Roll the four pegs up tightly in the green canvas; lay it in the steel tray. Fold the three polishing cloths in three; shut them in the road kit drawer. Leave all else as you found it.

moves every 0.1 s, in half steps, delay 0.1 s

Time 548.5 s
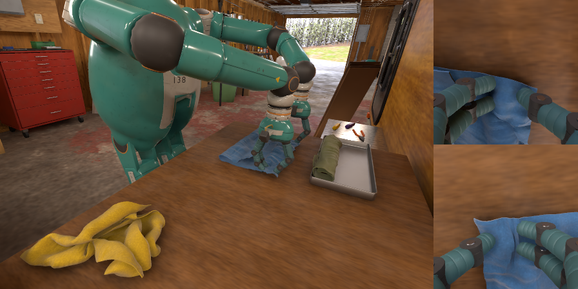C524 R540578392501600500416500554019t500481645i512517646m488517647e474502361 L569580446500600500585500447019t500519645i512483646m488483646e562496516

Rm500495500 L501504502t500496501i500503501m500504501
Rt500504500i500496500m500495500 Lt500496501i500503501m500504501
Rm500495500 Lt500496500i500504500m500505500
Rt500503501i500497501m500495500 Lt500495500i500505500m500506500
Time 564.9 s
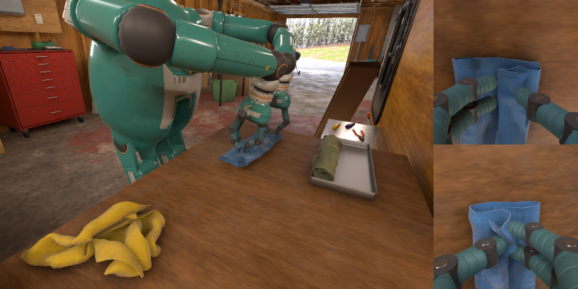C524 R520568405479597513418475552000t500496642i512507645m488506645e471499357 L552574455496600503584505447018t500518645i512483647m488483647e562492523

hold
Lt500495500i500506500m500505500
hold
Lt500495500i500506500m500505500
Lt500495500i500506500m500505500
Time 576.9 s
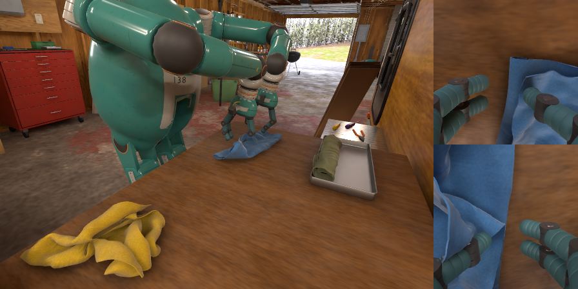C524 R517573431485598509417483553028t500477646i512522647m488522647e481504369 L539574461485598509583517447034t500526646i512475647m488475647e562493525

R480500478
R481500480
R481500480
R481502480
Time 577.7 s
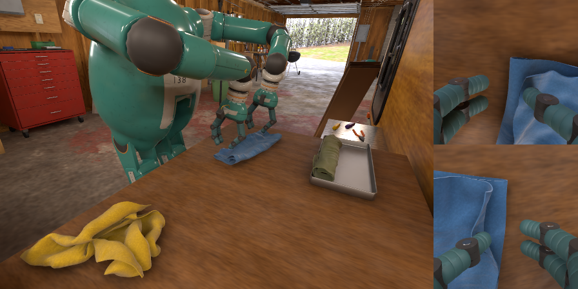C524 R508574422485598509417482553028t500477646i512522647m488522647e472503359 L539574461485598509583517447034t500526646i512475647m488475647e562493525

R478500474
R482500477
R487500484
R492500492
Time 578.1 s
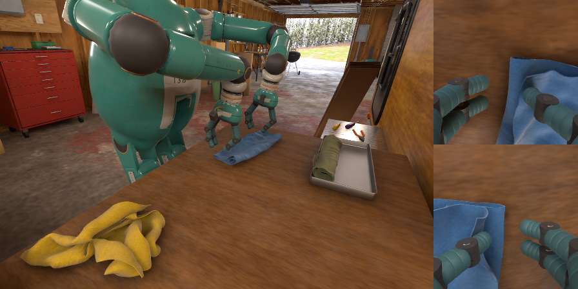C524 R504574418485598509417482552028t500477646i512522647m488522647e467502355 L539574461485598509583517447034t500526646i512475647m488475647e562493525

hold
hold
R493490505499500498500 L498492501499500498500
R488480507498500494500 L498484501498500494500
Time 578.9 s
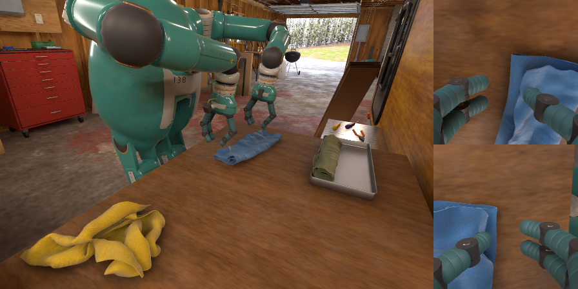C524 R502569417490599506416488553028t500477646i512522647m488522647e466499353 L539570461490599506584512447034t500526646i512475647m488475647e562490527

R503468492493500490500 L501470502493500490500
R502470490493500490500 L501474502493500490500
R503476492495500493500 L500476500497500493500
R504484494498500494500 L502482499498500494500
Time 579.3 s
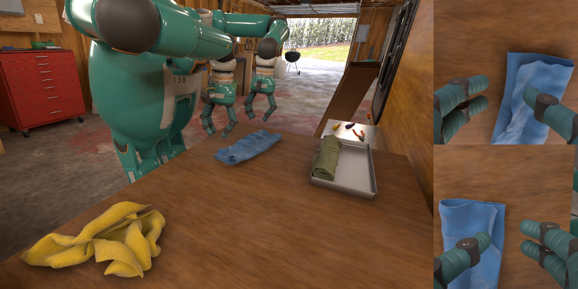C524 R502562416498600502415497553028t500477646i512522647m488522647e465494352 L540563462498600502584503446034t500526646i512475647m488475647e561485529

R503490497 L502490499
R501496497e502490499
Re503492501
hold
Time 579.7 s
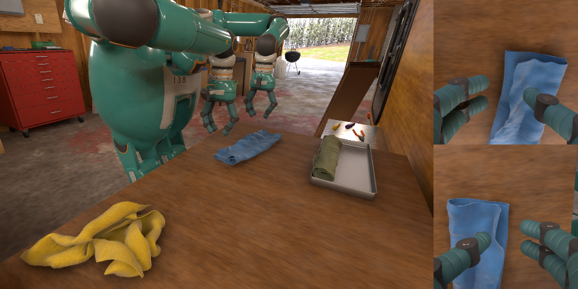C524 R503559415500600500415500553028t500477646i512522647m488522647e464492351 L540561461500600500584500446034t500526646i512475647m488475647e561483530

hold
B499497500
B498493500
B497488500
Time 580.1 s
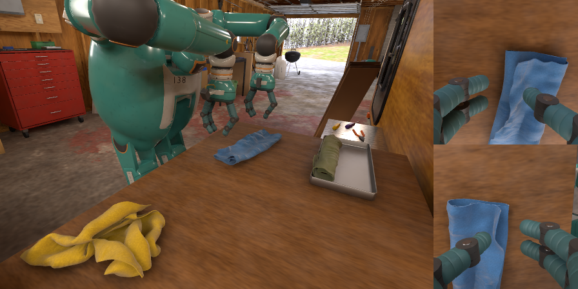C524 R503559414500600500415500553028t500477646i512522647m488522647e464491351 L539561461500600500584500446034t500526646i512475647m488475647e561483530

B495483500
B494479500
B493475500
B492472500
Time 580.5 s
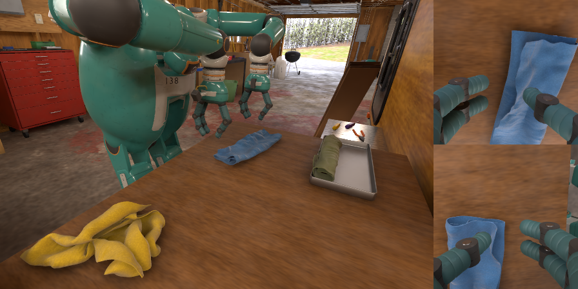C524 R496559409500600500415500553028t500477646i512522647m488522647e459491346 L533561455500600500584500446034t500526646i512475647m488475647e556483525

B490469500
B490467500
B489465500
R500500500 B489464500
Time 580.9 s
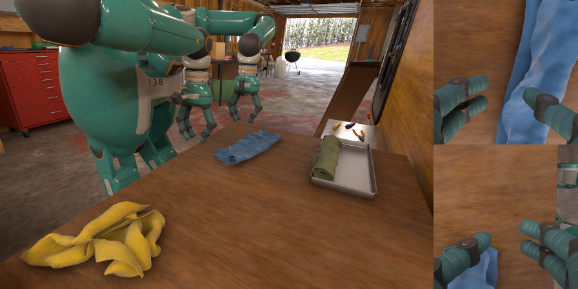C524 R487559400500600500415500553028t500477646i512522647m488522647e449491337 L524561447500600500584500446034t500526646i512475647m488475647e546484516

B489463500
B490463500
B490464500
B490466500
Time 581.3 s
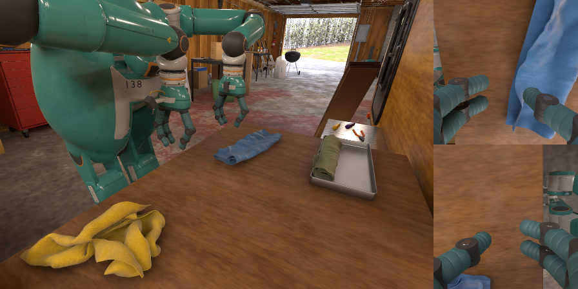C524 R473559388500600500415500553028t500477646i512522647m488522647e436491325 L510561434500600501584500446034t500526646i512475647m488475647e533483504

B490468500
B491471500
B492474500
B493477500
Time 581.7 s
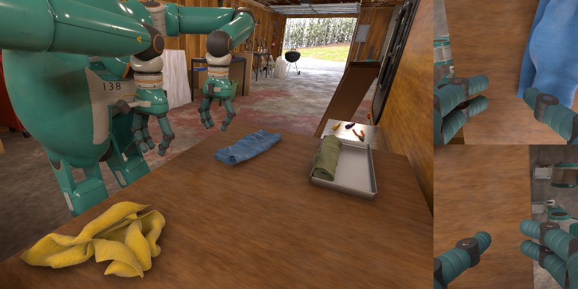C524 R463559379500600501415500553028t500477646i512522647m488522647e425491316 L500561426500600501584500446034t500526646i512475647m488475647e522483494

B495481500
B496486500
B497491500
R501500502498500501500 B498495500
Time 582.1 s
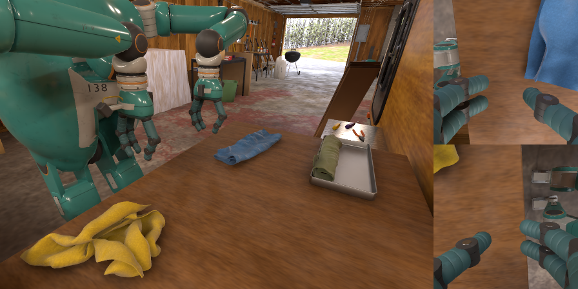C524 R456559373500600501415500553028t500477646i512522647m488522647e418491310 L493561419500600501584500446034t500526646i512475647m488475647e515483488

R501500502
hold
hold
hold
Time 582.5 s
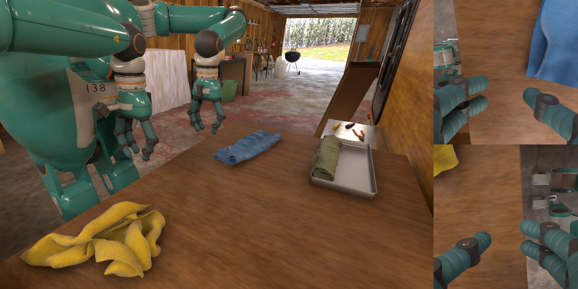C524 R456559373500600500415500553028t500477646i512522647m488522647e418491309 L493561419500600501584500446034t500526646i512475647m488475647e514483488

hold
E496500
E478500
E448500
E417500
E396500
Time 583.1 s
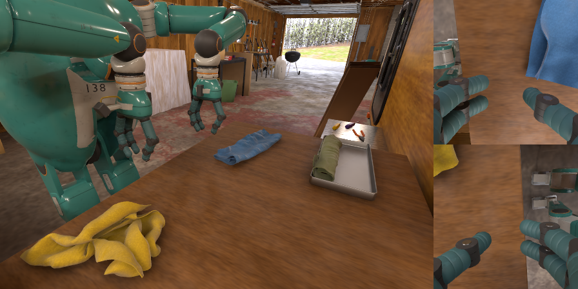C524 R456559373500600500415500553028t500477646i512522647m488522647e418491309 L493561419500600500584500446034t500526646i512475647m488475647e514483488

E395500
E414500
E447500
hold
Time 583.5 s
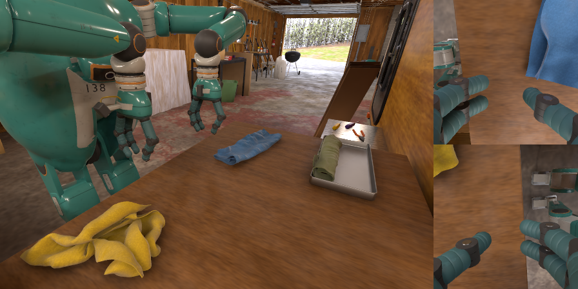C524 R456559373500600500415500553028t500477646i512522647m488522647e418491309 L493561419500600501584500446034t500526646i512475647m488475647e514483488

hold
hold
hold
hold
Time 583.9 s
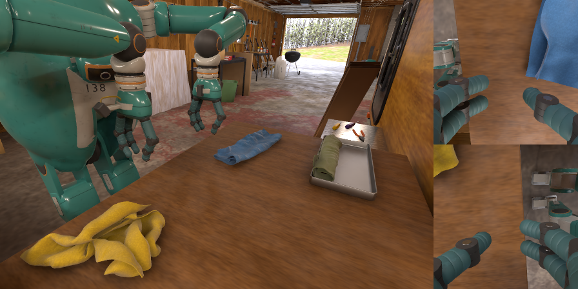C524 R456559373500600500415500553028t500477646i512522647m488522647e418491309 L493561419500600500584500446034t500526646i512475647m488475647e514483488

hold
R496492491t500501500i500499500m500499500 L496498488t500496500i500504500m500504500
R494484480 L490494475t500493498i500506498m500505498
R492478471 L487492461t500497500i500503500m500504500
R491474466 L482492453t500493498i500506498m500506498
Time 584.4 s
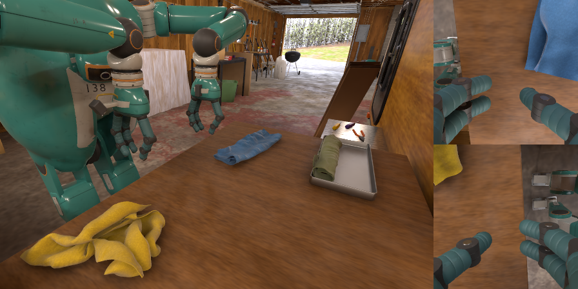C524 R455558371500600500415500553027t500477646i512521647m488522647e416490308 L492560417500600500584500446028t500523645i512478647m488478646e515484485

R491470459 L480490447t500501501i500499501m500500501
R490468453 L477490440
R486468451 L476492437m500498501
R487468449 L477492436i500499500
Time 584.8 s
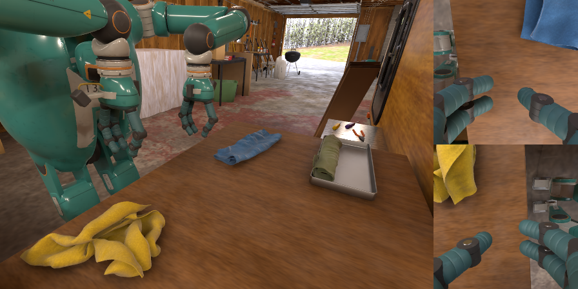C524 R453551362500600500415500553027t500478646i512521647m488521647e408485303 L487558405500600501584500446024t500521645i512480647m488480646e515485472

R487470449 L478494438
R489472450 L478496441t500499500i500501500m500501500
R490476449500500500500 L476498442
R491480447 L476498442e483498442
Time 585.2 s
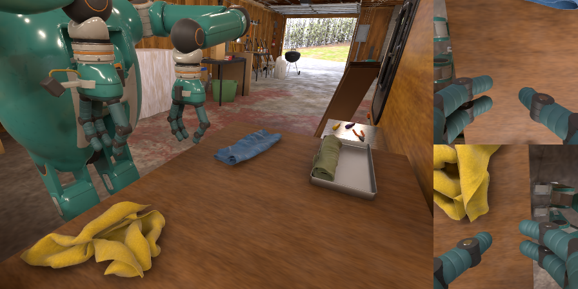C524 R450544349500600500415500553027t500478646i512521647m488521647e397480299 L482557390500600501584500446025t500521646i512479647m488480647e513486458

R491480444 L475500439e481498440
R491480440 L473500438
R492482438 L473502438
R494480439 L473498438
